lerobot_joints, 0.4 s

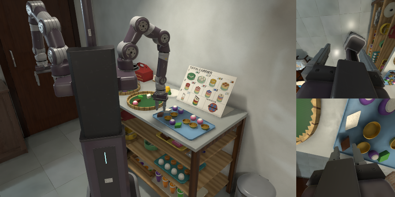R joints 74 32 76 80 0 -8 -42, 121 -400 63, 0 0 -100, -53 -85 0, 42. L joints 35 19 27 115 0 18 -19, 314 364 269, 0 0 -100, 27 -96 0, 94. Torso joints 883. Base. Camera -1199 -86 790, 89 -15 -43, -18 -98 -3
{"right_j1.pos": 73.9, "right_j2.pos": 31.8, "right_j3.pos": 76.1, "right_j4.pos": 80.2, "right_j5.pos": 0.3, "right_j6.pos": -7.8, "right_j7.pos": -42.3, "right_grip.pos": 45, "left_j1.pos": 34.8, "left_j2.pos": 19.5, "left_j3.pos": 27.1, "left_j4.pos": 115.4, "left_j5.pos": 0.1, "left_j6.pos": 18.3, "left_j7.pos": -19.4, "left_grip.pos": 100, "t1.pos": 882.6, "forward.pos": 0.0, "left.pos": 0.0, "turn_left.pos": 0.0}

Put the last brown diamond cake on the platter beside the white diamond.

{"right_j1.pos": 74.2, "right_j2.pos": 36.0, "right_j3.pos": 76.2, "right_j4.pos": 76.9, "right_j5.pos": 0.5, "right_j6.pos": -8.7, "right_j7.pos": -41.8, "right_grip.pos": 45, "left_j1.pos": 34.8, "left_j2.pos": 19.5, "left_j3.pos": 27.1, "left_j4.pos": 115.4, "left_j5.pos": 0.1, "left_j6.pos": 18.3, "left_j7.pos": -19.3, "left_grip.pos": 100, "t1.pos": 882.6, "forward.pos": 0.0, "left.pos": 0.0, "turn_left.pos": 0.0}
